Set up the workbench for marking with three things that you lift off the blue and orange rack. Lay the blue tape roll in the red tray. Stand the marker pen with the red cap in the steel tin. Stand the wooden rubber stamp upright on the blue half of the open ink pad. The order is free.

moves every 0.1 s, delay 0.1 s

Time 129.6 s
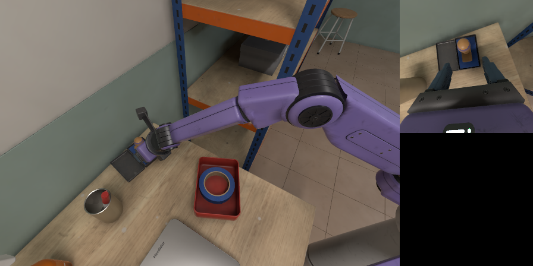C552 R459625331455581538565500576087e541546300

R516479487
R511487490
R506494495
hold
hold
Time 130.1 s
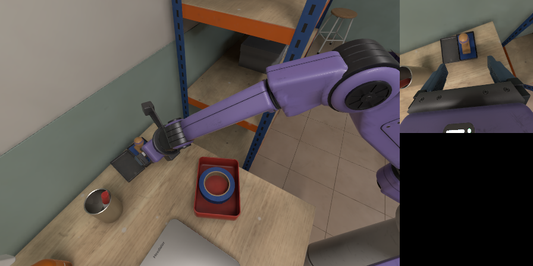C552 R466617326455581538565500576094e548534297

R500500500
hold
hold
hold
hold
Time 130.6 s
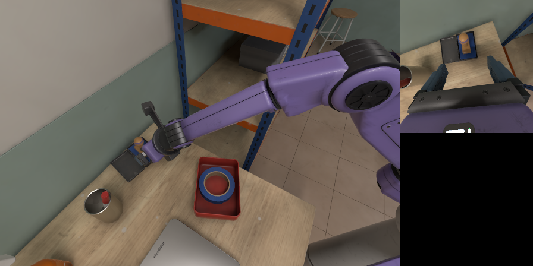C552 R466617326455581538565500576094e548534297

hold
hold
hold
hold
hold
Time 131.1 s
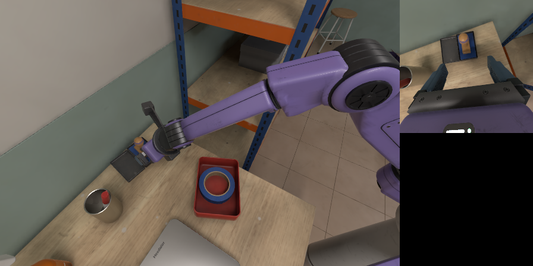C552 R466617326455581538565500576094e548534297

done
